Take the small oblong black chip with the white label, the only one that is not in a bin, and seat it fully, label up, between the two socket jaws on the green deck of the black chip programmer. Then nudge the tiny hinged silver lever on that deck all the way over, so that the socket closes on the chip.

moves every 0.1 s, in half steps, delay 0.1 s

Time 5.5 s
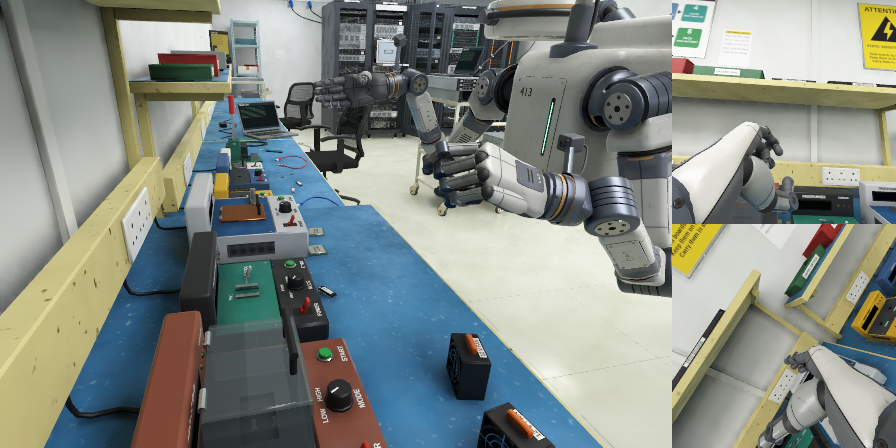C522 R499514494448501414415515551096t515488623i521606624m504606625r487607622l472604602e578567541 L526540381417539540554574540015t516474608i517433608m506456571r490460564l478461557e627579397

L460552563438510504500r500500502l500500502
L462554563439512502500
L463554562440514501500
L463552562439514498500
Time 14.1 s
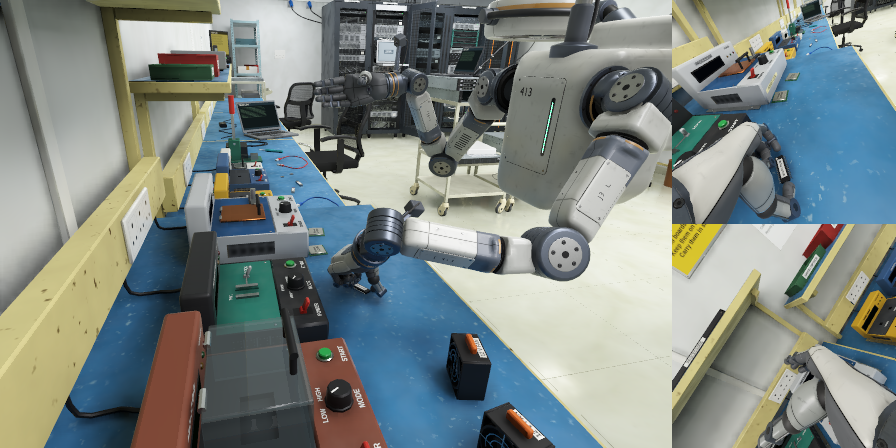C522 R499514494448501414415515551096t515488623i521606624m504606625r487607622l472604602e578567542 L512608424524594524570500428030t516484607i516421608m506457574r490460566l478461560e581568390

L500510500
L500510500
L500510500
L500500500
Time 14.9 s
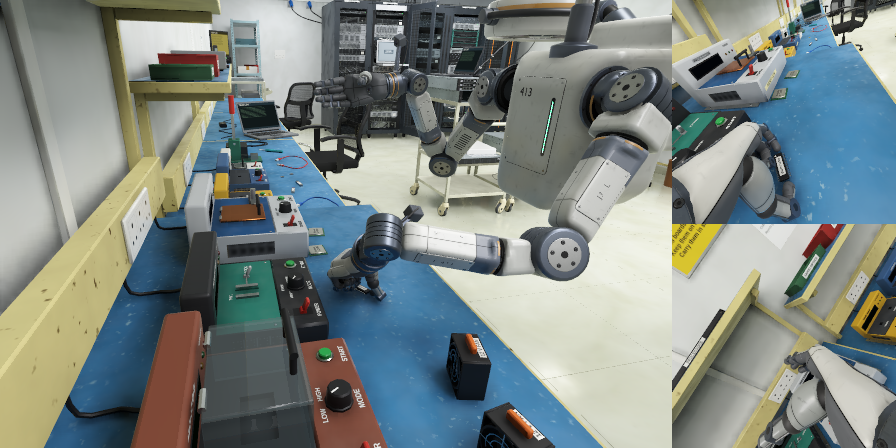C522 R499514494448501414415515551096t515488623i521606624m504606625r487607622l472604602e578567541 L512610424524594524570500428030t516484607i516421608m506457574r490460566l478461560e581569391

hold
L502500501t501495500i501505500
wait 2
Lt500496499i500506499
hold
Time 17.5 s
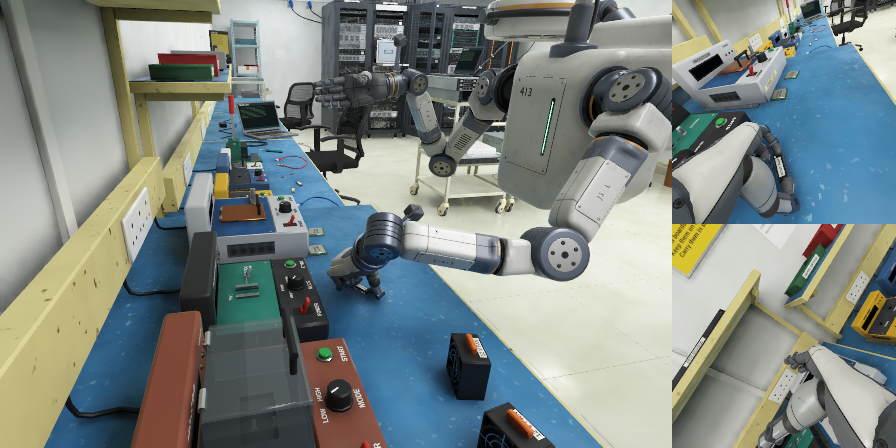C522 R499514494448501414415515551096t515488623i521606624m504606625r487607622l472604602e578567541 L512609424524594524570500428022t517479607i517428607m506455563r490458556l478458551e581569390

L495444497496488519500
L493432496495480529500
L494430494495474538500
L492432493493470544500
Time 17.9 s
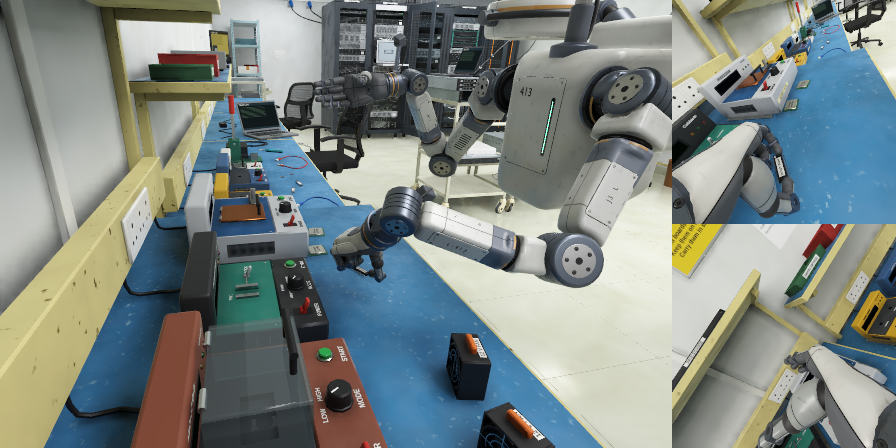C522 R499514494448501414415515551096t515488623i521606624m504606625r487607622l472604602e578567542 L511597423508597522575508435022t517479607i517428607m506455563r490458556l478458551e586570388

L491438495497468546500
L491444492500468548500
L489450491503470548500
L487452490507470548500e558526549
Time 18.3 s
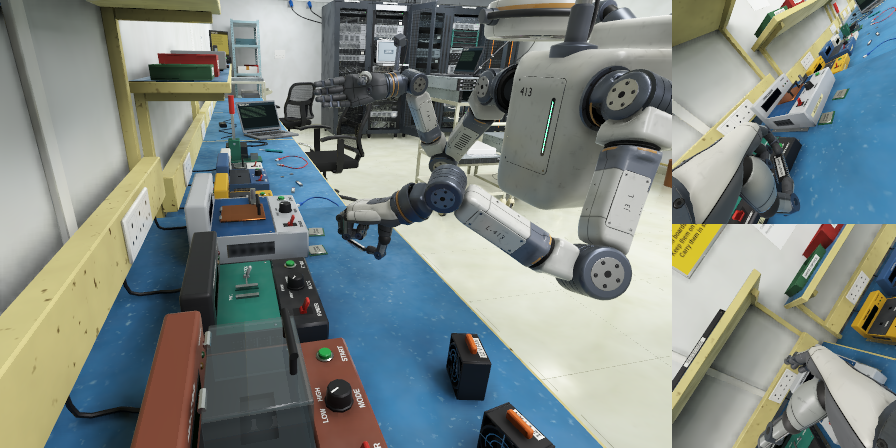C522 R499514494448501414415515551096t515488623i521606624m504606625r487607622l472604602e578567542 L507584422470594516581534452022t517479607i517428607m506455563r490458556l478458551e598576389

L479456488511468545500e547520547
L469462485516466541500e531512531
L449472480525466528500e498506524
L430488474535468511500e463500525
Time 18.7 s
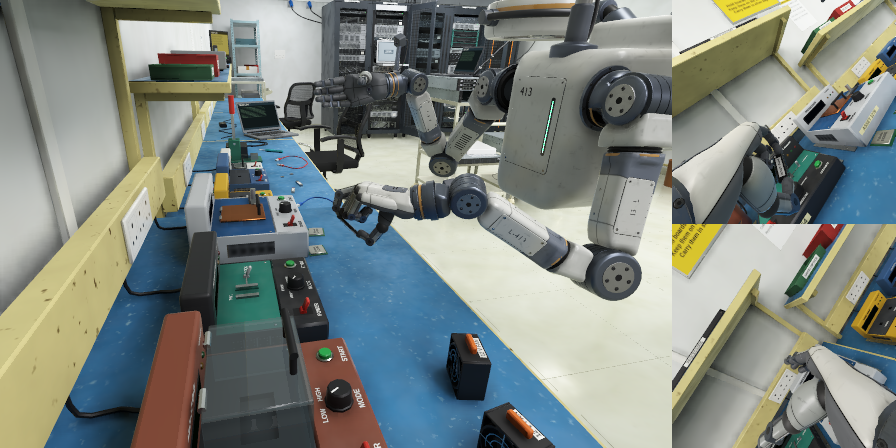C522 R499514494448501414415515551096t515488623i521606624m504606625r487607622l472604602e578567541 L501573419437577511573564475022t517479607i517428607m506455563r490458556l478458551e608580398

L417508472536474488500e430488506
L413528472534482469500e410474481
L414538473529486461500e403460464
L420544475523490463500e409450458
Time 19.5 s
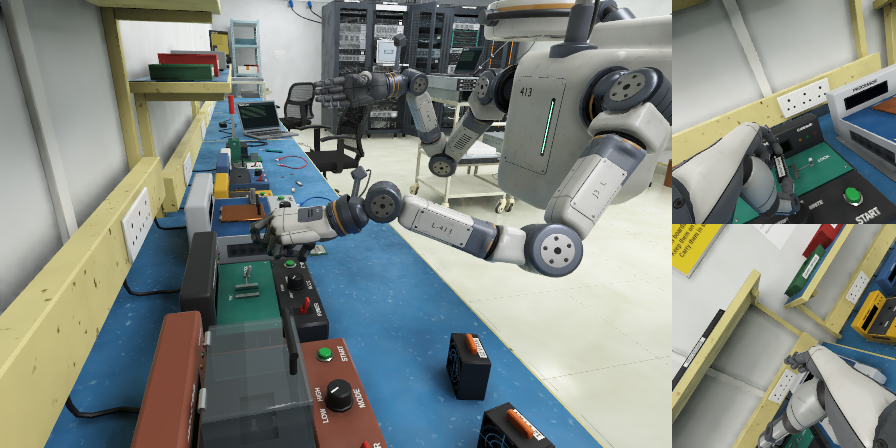C522 R499514494448501414415515551096t515488623i521606624m504606625r487607622l472604602e578567542 L469584409457587525590539520022t517479607i517428607m506455563r490458556l478458551e577566391

L478518494502500492500
L486510497500500496500
L492506498
hold
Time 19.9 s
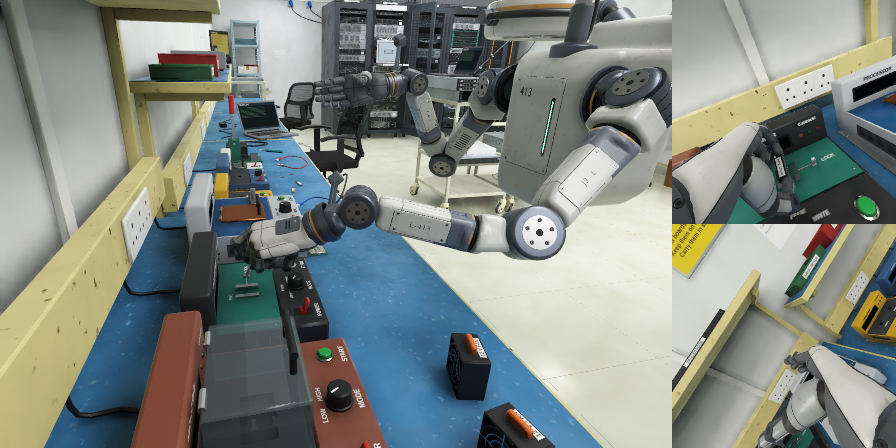C522 R499514494448501414415515551096t515488623i521606624m504606625r487607622l472604602e578567542 L463588407463589527592532522022t517479607i517428607m506455563r490458556l478458551e570561391

hold
hold
L490508497502498492500
L482516495503496486500
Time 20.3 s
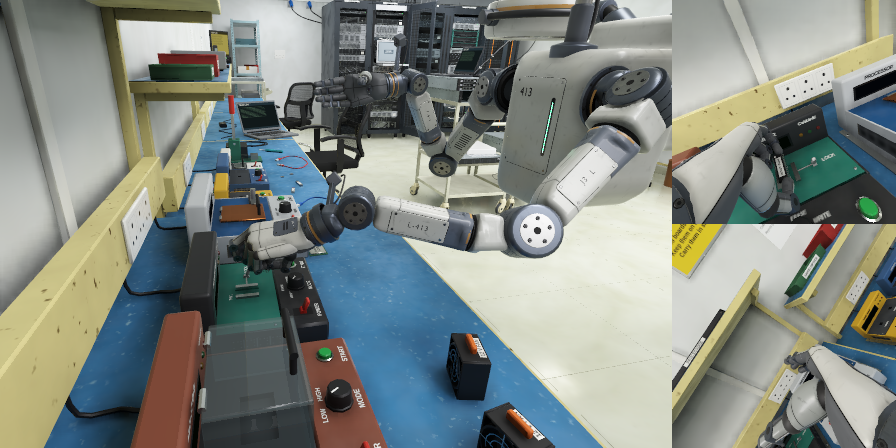C522 R499514494448501414415515551096t515488623i521606624m504606625r487607622l472604602e578567541 L463589406464589527592531522022t517479607i517428607m506455563r490458556l478458551e570560392

L481522496503496486500
L486528497501498489500
L491526500501498494500
L496522500
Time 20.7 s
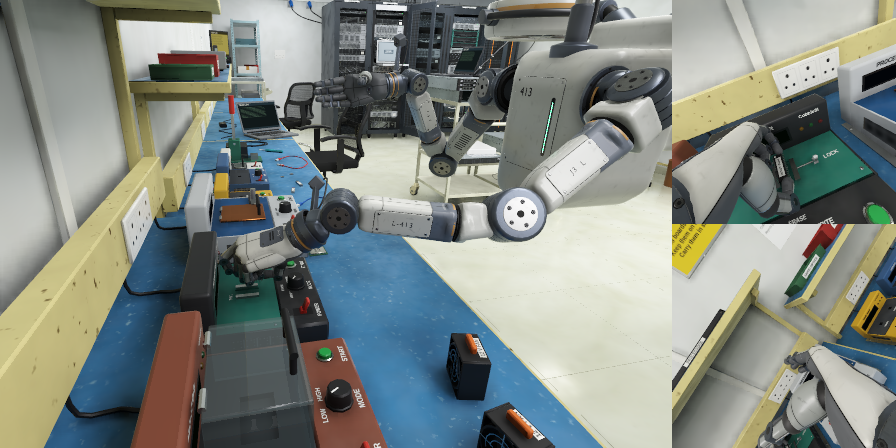C522 R499514494448501414415515551096t515488623i521606624m504606625r487607622l472604602e578567541 L460594405472592528594521525022t517479607i517428607m506455563r490458556l478458551e564555394

L498514499
L500508500
hold
hold
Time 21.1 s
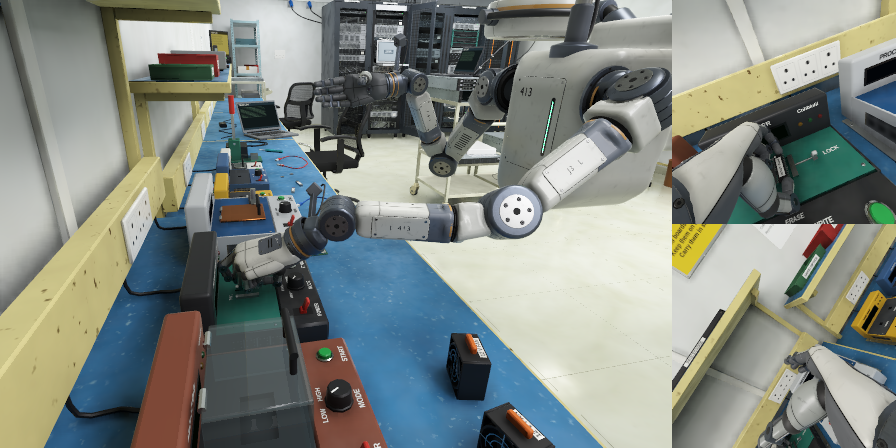C522 R499514494448501414415515551096t515488623i521606624m504606625r487607622l472604602e578567541 L459597405472592528594521526022t517479607i517428607m506455563r490458556l478458551e563554396

hold
L500502500
L502504501499500497500
L503504502
L502504501500500500500
L501506498
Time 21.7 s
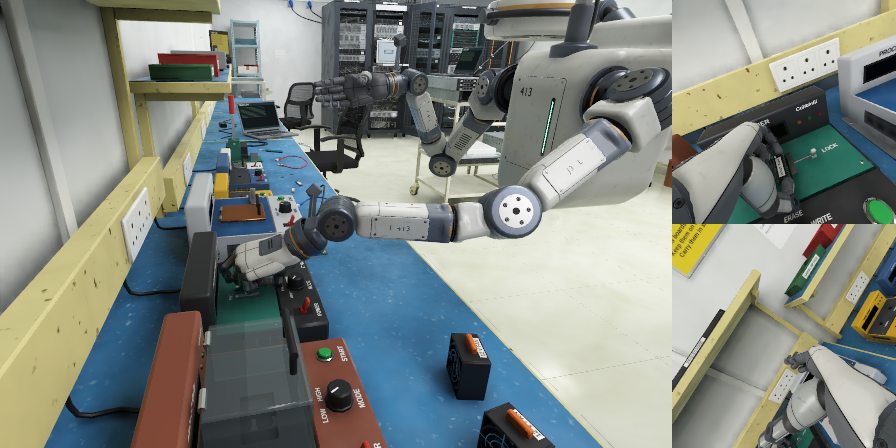C522 R499514494448501414415515551096t515488623i521606624m504606625r487607622l472604602e578567541 L460598406473592528595520526022t517479607i517428607m506455563r490458556l478458551e563555396

hold
L500504500
L500506500
L500506500
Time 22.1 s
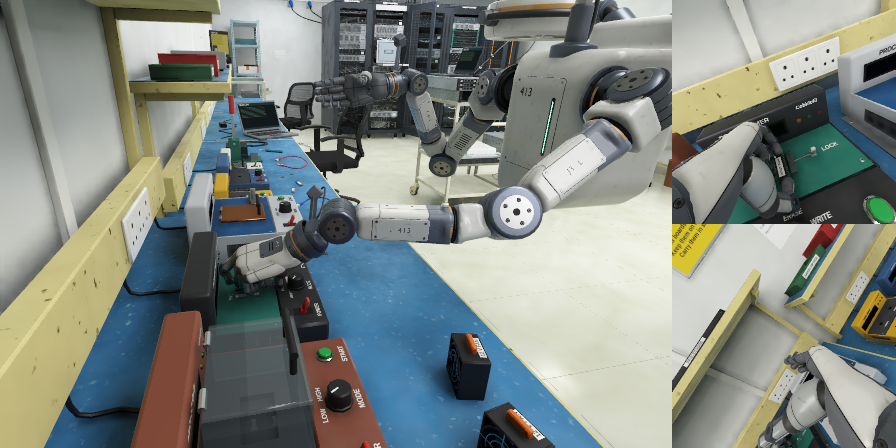C522 R499514494448501414415515551096t515488623i521606624m504606625r487607622l472604602e578567541 L460599405473592528594520526022t517479607i517428607m506455563r490458556l478458551e563555396

L500500500r500499500
Li500505499
hold
hold
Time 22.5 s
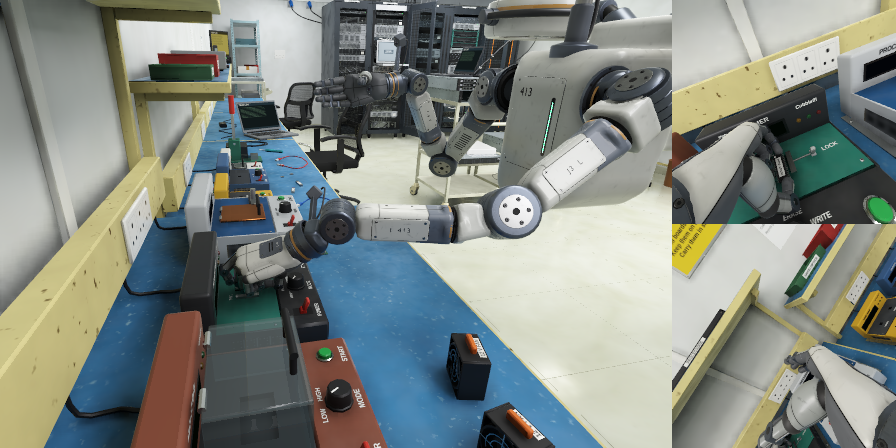C522 R499514494448501414415515551096t515488623i521606624m504606625r487607622l472604602e578567541 L460599405473592528595520526022t517479607i517428608m506455563r490457556l478458551e563555396

hold
hold
Lt500497499i500504499
Lt500499500i500502500
Lt500501500i500499500
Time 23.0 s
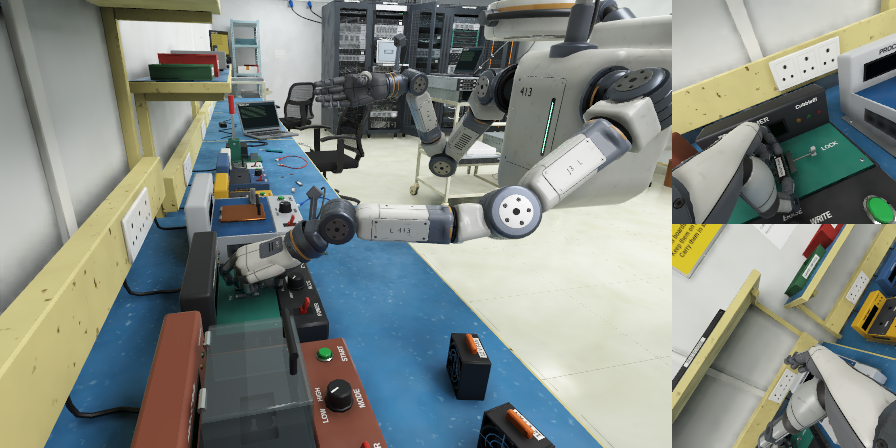C522 R499514494448501414415515551096t515488623i521606624m504606625r487607622l472604602e578567541 L460599405473592528594520526022t517479607i517428608m506455563r490457556l478458551e563555396

Lt499503500i500497500
Lt498504500i500497500
hold
hold
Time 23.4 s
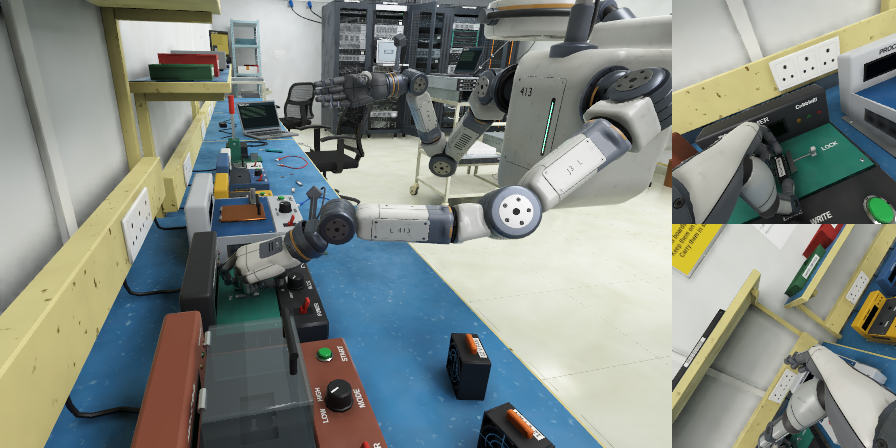C522 R499514494448501414415515551096t515488623i521606624m504606625r487607622l472604602e578567541 L460599405473592528594520526026t516481607i517426608m506455563r490457556l478458551e563555396

Lt500501500
Lt500501500
Lt501501500
hold
Lt501497500i501505499m500501511r500503510l501503508
Lt501490500l501503509
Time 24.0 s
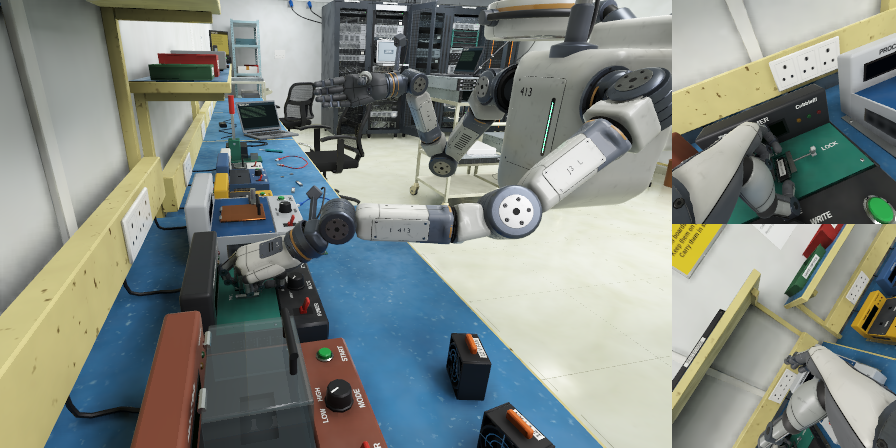C522 R499514494448501414415515551096t515488623i521606624m504606625r487607622l472604602e578567541 L460599405473592528595520526028t516483607i516425608m506455563r490457556l478459551e563555396

Li500505500
Lt500497500i500505500r500500503
Li500504500
Lt500502500
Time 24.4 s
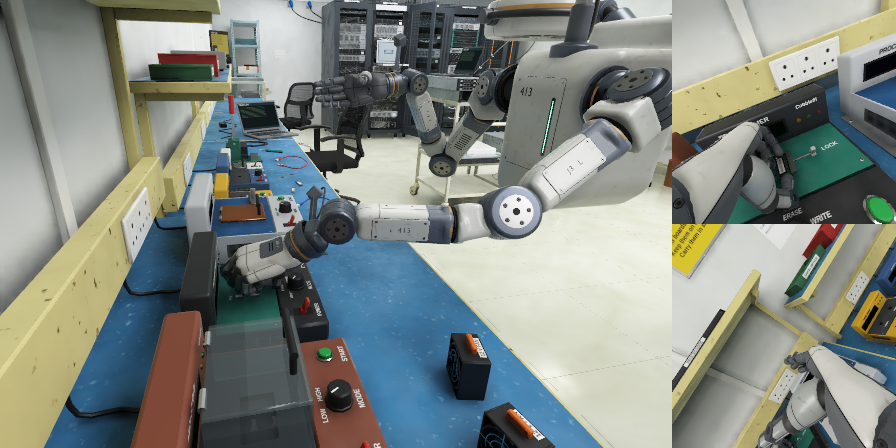C522 R499514494448501414415515551096t515488623i521606624m504606625r487607622l472604602e578567541 L460599405473592528595520526016t517475607i517432608m506456574r490460566l479462560e563555396

Lt500498500
Lt500499500
Lt500498499i501503499m500500499r500500499l500499499
Lt500496498i501506498m500500497r500500497l500500498
Lt500494498i501506498l501500497
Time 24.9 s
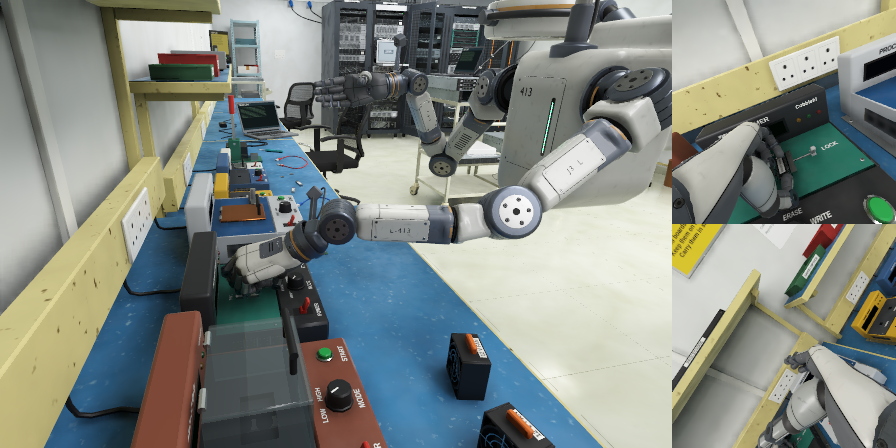C522 R499514494448501414415515551096t515488623i521606624m504606625r487607622l472604602e578567541 L460599405473592528594520526014t517474606i518435607m506456573r490460565l479461559e563555396

L497500501t500498500i499498501m500500501r500500501l500500501
Lt500501501
L497498498l500500502
L497500498m500500501
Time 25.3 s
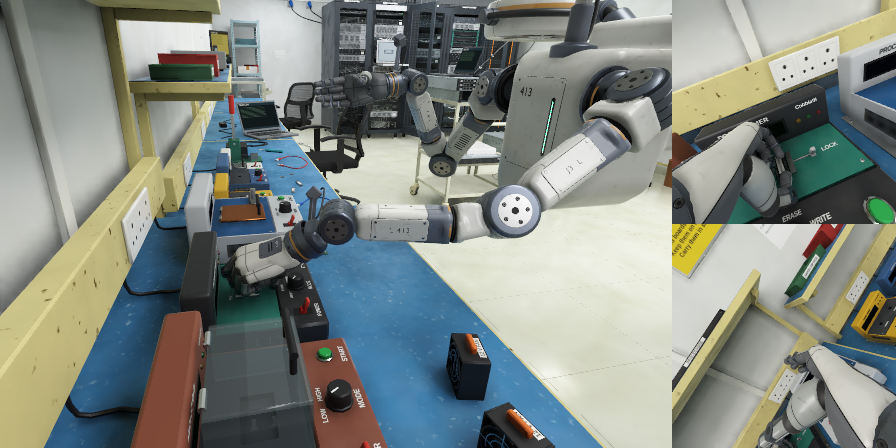C522 R499514494448501414415515551096t515488623i521606624m504606625r487607622l472604602e578567541 L460599405473592528594520526011t517471606i517435608m506457573r490460565l478461559e563554396

hold
L498500499
hold
Lt500500501
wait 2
L500492500t500495500i501505500
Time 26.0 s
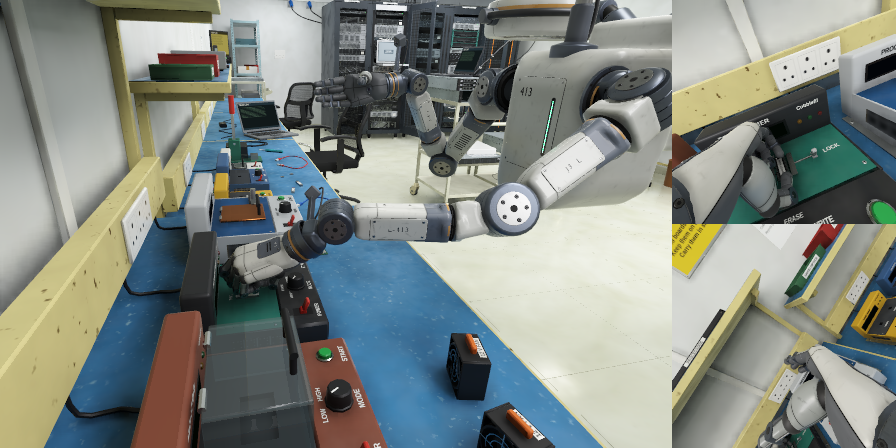C522 R499514494448501414415515551096t515488623i521606624m504606625r487607622l472604602e578567541 L459599405473592528594520526012t517472606i517434608m506457574r490460566l479461560e562554396

L504482497
L508476491500500504500i501505500
L512474486499500506500t500498500i500505500
L512480486499502506500i500505500
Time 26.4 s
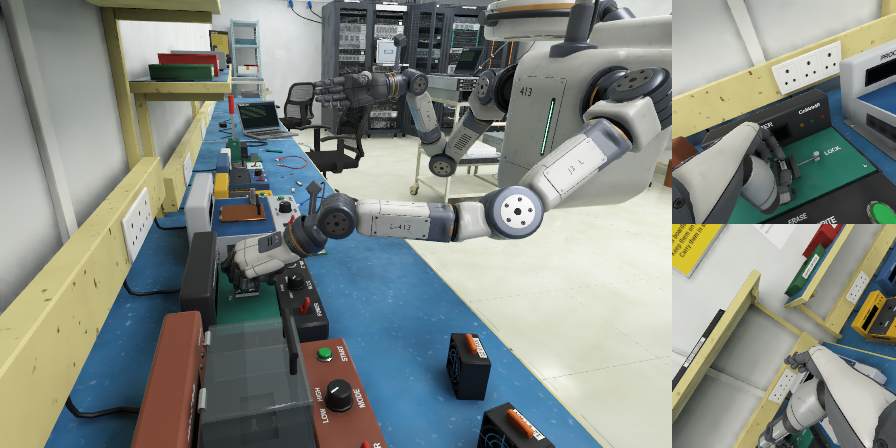C522 R499514494448501414415515551096t515488623i521606624m504606625r487607622l472604602e578567541 L460595404471592528594522526006t517468606i518439608m506457574r490460566l479461560e564555395

L510488487499502506500t500498500i500505500
L508496491t500497500i501505500
L505498496t500497500i501505500
Lt500497500i501505500
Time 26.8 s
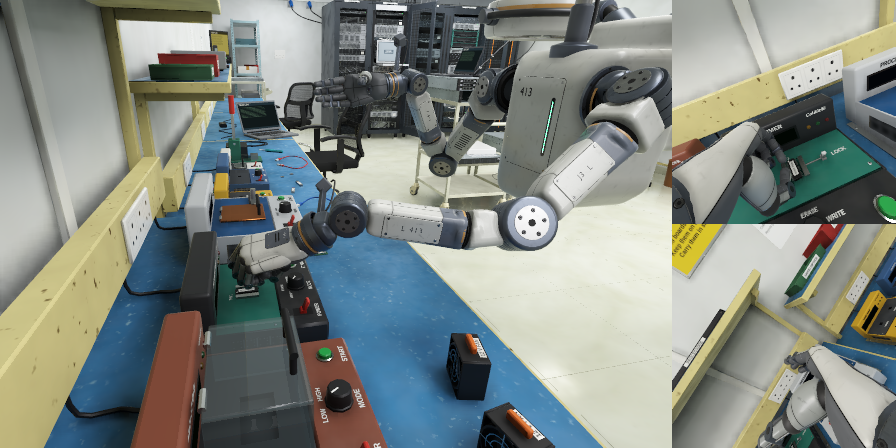C522 R499514494448501414415515551096t515488623i521606624m504606625r487607622l472604602e578567541 L462592402468591527593526525000t517466607i519444608m506457574r490460566l479461560e567557391

L501500498t500497500
Lt500497500
L501500498499500502500t500496500
Lt500495499
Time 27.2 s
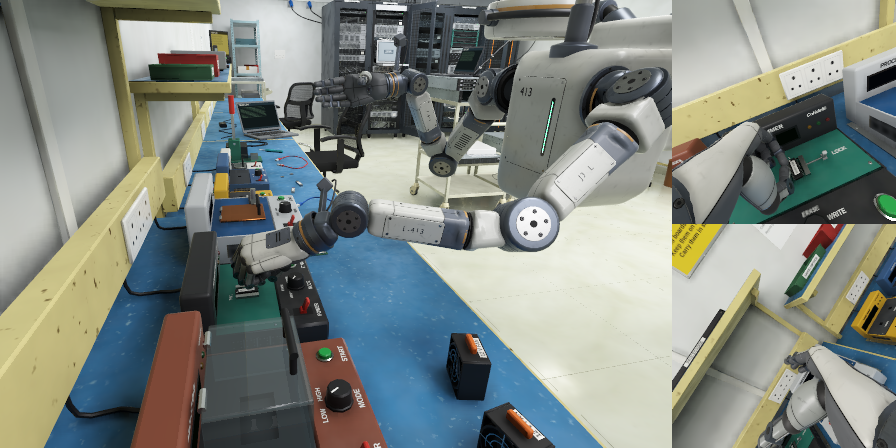C522 R499514494448501414415515551096t515488623i521606624m504606625r487607622l472604602e578567541 L462592401468591527594525525000t517462607i520449608m506457574r490460566l479461560e567558391

Lt500500499i500501499
L500500504t500498498i500503498m500500499r500500499l500500499
L502500517504502500500m500500497r500500497l500500498
L506498531507502499500l501500497
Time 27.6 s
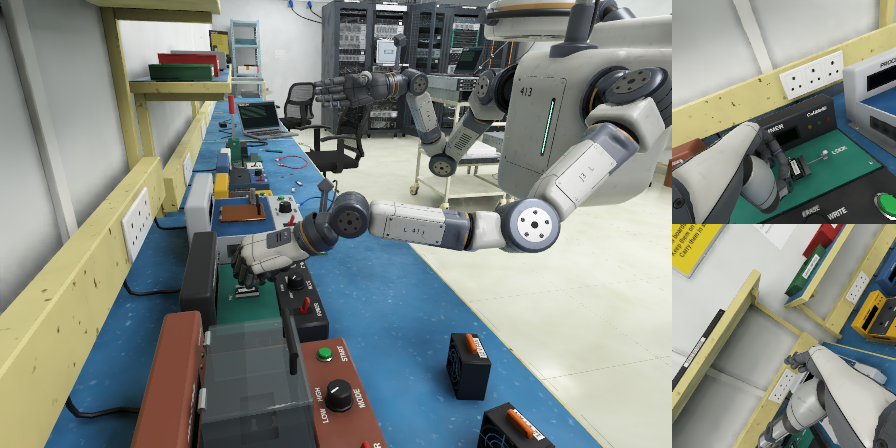C522 R499514494448501414415515551096t515488623i521606624m504606625r487607622l472604602e578567541 L462592401467591527593526525000t517461606i519449608m506457574r490460566l479461559e568558391

L507496545509502500500m500500497r500500497
L507496557512504502500m500500497r500499498l501499498
L509502558513504501500r500499498
L509506553513504501500l500499499
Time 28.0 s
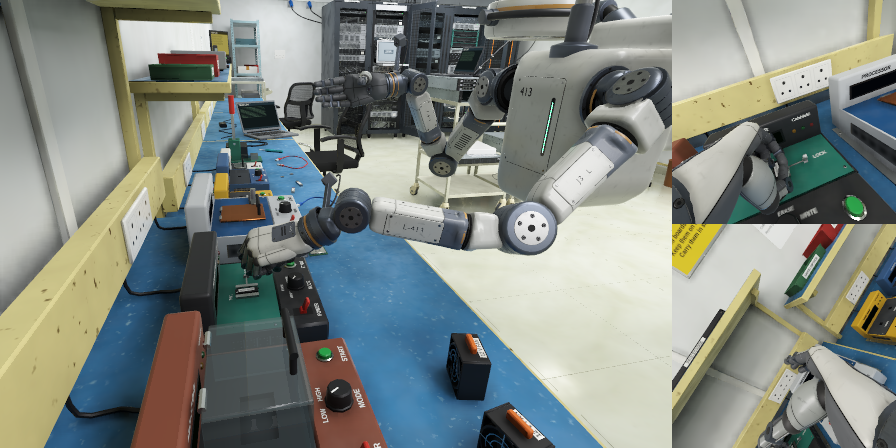C522 R499514494448501414415515551096t515488623i521606624m504606625r487607622l472604602e578567541 L464592411467588534594525524000t517461606i519449608m507456570r490460562l479461556e569560394

L506518542511504501500m500500499
L503530527509502500500l500500499
L498530512506502501500
L492524502503502502500
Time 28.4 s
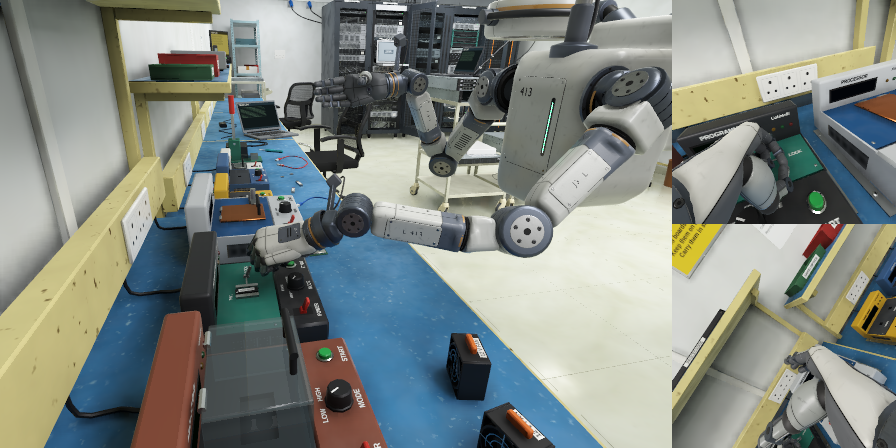C522 R499514494448501414415515551096t515488623i521606624m504606625r487607622l472604602e578567541 L465595421468585542594524524000t517461606i519449608m507456568r490459561l479460555e570563398

L486514497502500501500
L484506496
L486502497
L486504497t501498499
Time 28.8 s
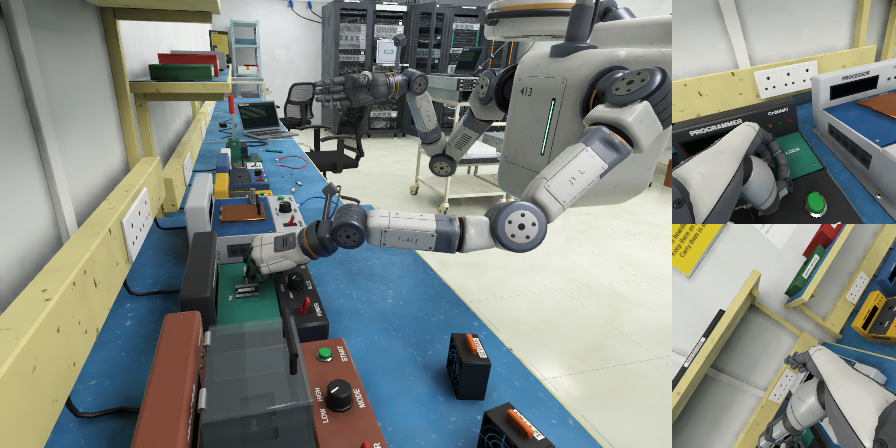C522 R499514494448501414415515551096t515488623i521606624m504606625r487607622l472604602e578567541 L462598421467584543594524524000t517461606i519450607m507456568r490459561l479460555e568561399

L488502498i501501499
L489500499
L489498499
L492500498i500501499
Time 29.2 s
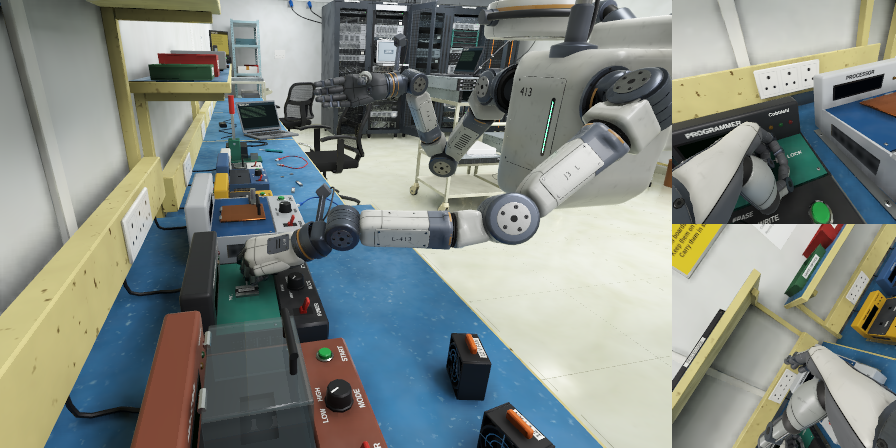C522 R499514494448501414415515551096t515488623i521606624m504606625r487607622l472604602e578567541 L460599420467584543594524525000t518461606i520449608m507456568r490459561l479460555e565558400

Lt500499499
hold
hold
L509494500t500499500i500498501
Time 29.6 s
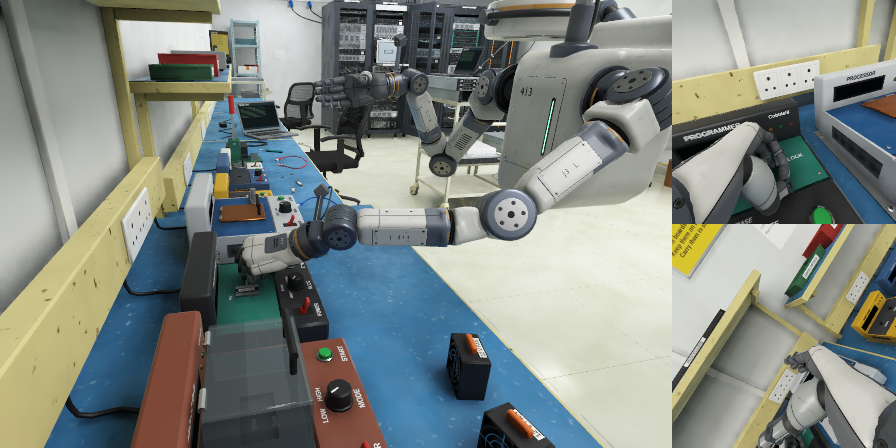C522 R499514494448501414415515551096t515488623i521606624m504606625r487607622l472604602e578567541 L459599420467584543594524524000t517462606i520451606m507456568r490459561l479460555e564557400

L520482502t501508509i498489511m500500501r500500501l500500501
L529460505t499531519i495465520m500500504r500500502l500500502
L535442504t500546516i496448514m500500506
L536430497502500505500t500541507i498459505r500500502l500500502e530512455
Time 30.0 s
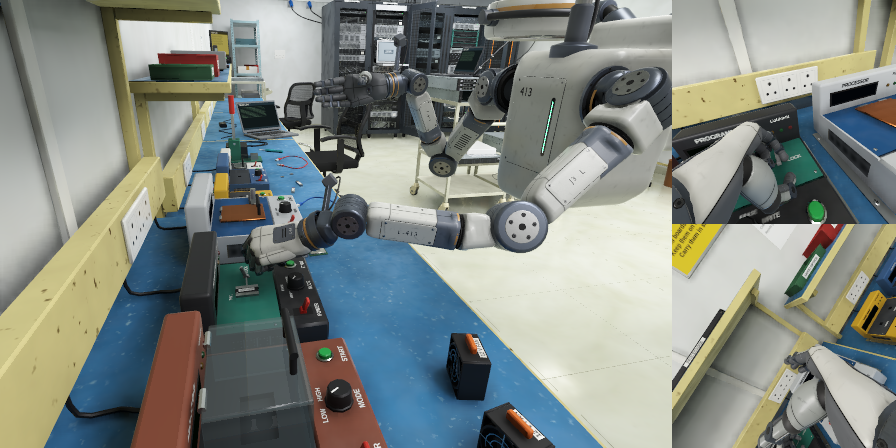C522 R499514494448501414415515551096t515488623i521606624m504606625r487607622l472604602e578567541 L463592421467584543594524524023t518479621i516427625m507457571r490459562l479460556e568561398

L541428489505498512500t498524499i500477497r500500502l500500502e535508442
L554434478510496519500r500500502e555522446
L564438467512496527500r500500502e575534457
L568446460512496532500l500500501
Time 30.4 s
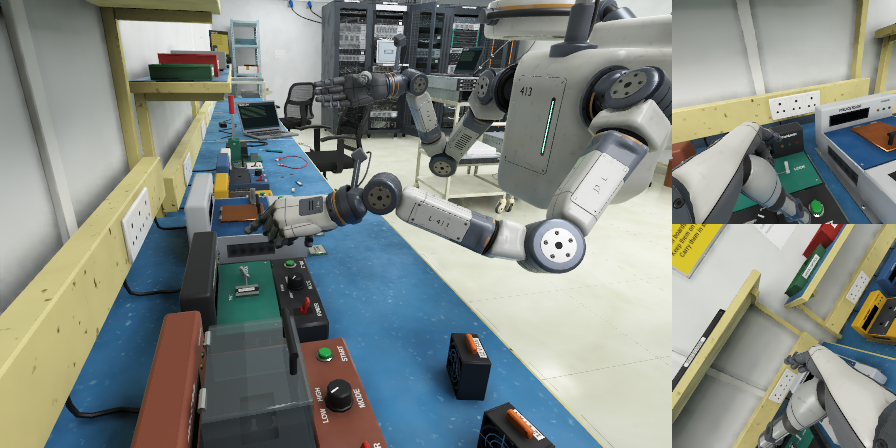C522 R499514494448501414415515551096t515488623i521606624m504606625r487607622l472604602e578567541 L473577418457578545590534528072t515512623i516395624m507456574r490459565l478460558e577565388

L566454459512494532500i500499500r500501501
L556464465512496527500
L543472472511498522500l501501501
L529482482507498516500
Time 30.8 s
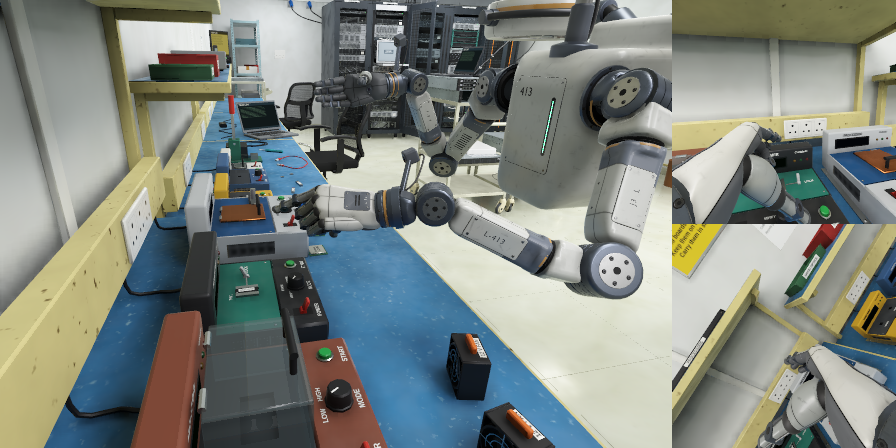C522 R499514494448501414415515551096t515488623i521606624m504606625r487607622l472604602e578567541 L486567411440563549580550534072t515513623i516394624m507456574r490460566l478460559e595571382

L518490489504498509500
L507496495
hold
hold
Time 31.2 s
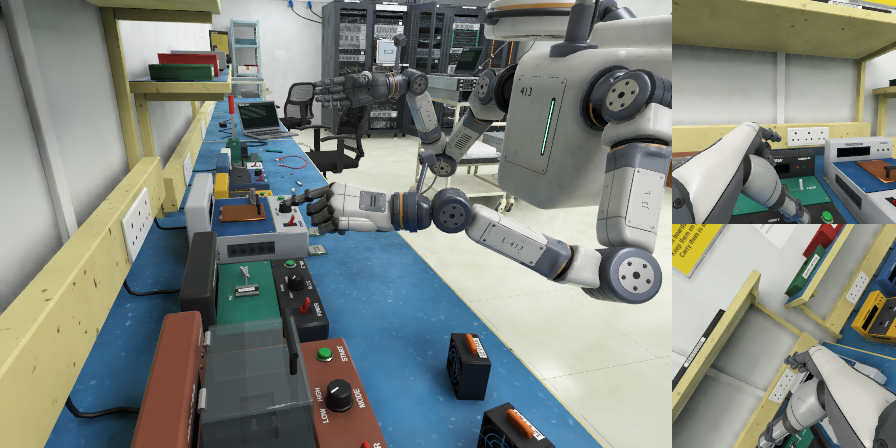C522 R499514494448501414415515551096t515488623i521606624m504606625r487607622l472604602e578567541 L489564409436558550576554536073t515513623i516394624m507456574r490460566l479461560e601572381

hold
hold
hold
hold
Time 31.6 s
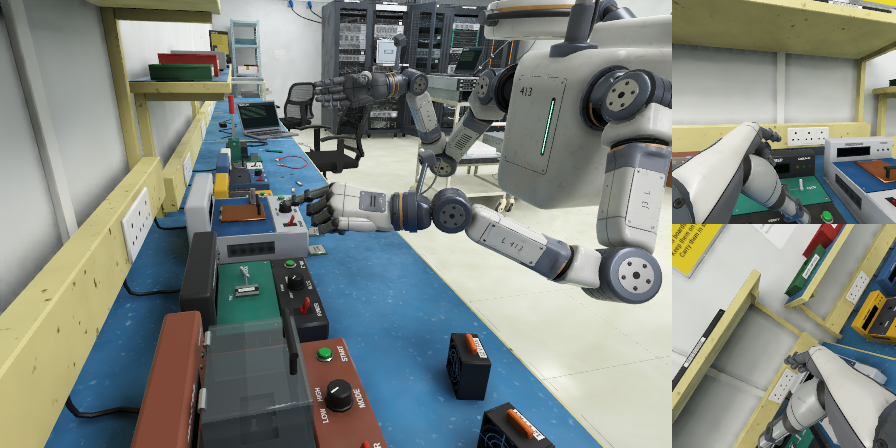C522 R499514494448501414415515551096t515488623i521606624m504606625r487607622l472604602e578567541 L489564409436558550576554536073t515513623i516394624m507456574r490460566l479461560e601572381

hold
hold
hold
hold
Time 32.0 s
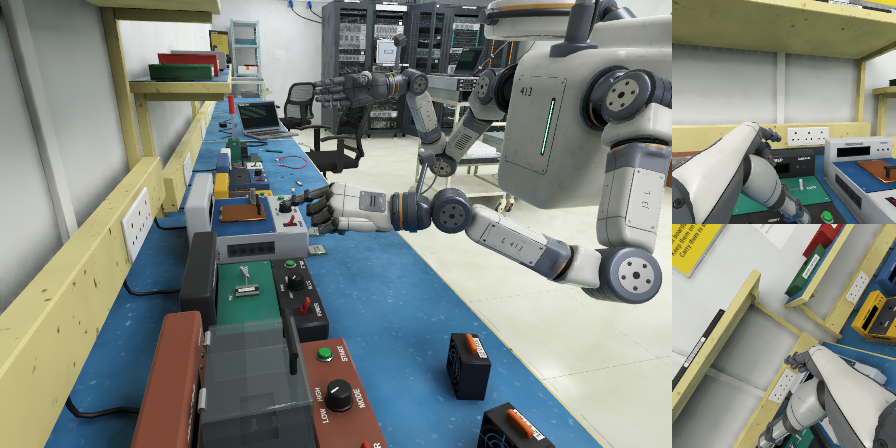C522 R499514494448501414415515551096t515488623i521606624m504606625r487607622l472604602e578567541 L489564409436558550576554536073t515513623i516394624m507456574r490460566l479461560e601572381

done
